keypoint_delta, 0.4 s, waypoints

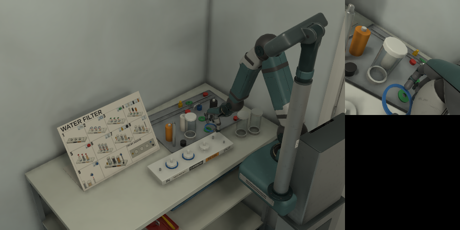R 170 1282 1577, -12 99 -5, -45 -1 89, 32, tips 15 15 110, 15 78 110, 6 44 64. Base. Camera 1378, -1 61 79, 100 1 0

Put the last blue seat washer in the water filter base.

R467530435502499511505500477t499503499i500497499m500500500
